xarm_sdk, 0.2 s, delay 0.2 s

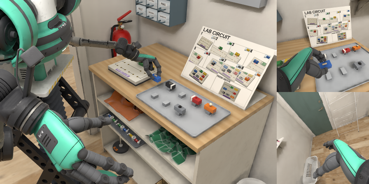R 347 -446 425, 71 49 -51, 43 -87 -23, 96, tips 15 -12 123, 21 106 124, 4 106 125, -13 107 122, -28 104 102. L 382 336 119, 40 -34 -85, -69 -72 -4, 21, tips 15 -28 124, 23 -64 125, 7 -64 125, -10 -41 57, -21 -41 52. Base. Camera 434 -776 766, -10 83 -56, 99 11 -2
right.set_servo_cartesian([347.2, -446.0, 424.6, -155.9, -55.9, 6.0])
right.set_gripper_position(850)
right.move_thumb(14.9, -12.0, 123.1)
right.move_index(21.1, 105.6, 124.2)
right.move_middle(3.9, 106.3, 125.3)
right.move_ring(-12.5, 106.7, 121.6)
right.move_little(-28.1, 104.4, 102.2)
left.set_servo_cartesian([382.2, 335.9, 118.9, -177.6, -31.8, -45.1])
left.set_gripper_position(183)
left.move_thumb(14.9, -28.5, 124.2)
left.move_index(23.4, -64.4, 125.2)
left.move_middle(6.5, -63.9, 125.4)
left.move_ring(-9.7, -41.0, 57.1)
left.move_little(-21.5, -40.6, 52.1)
base.move(0.0, 0.0, 0.0)

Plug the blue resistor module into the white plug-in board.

right.set_servo_cartesian([347.4, -446.5, 424.4, -155.9, -55.9, 6.0])
left.set_servo_cartesian([323.9, 421.3, 118.0, -177.3, -31.8, -44.6])
left.set_gripper_position(50)
left.move_thumb(16.3, -48.5, 118.2)
left.move_index(22.6, -54.1, 122.2)
left.move_middle(5.9, -53.3, 121.4)
left.move_ring(-10.6, -42.7, 55.6)
left.move_little(-21.1, -40.7, 52.1)
base.move(0.0, -0.1, 0.0)
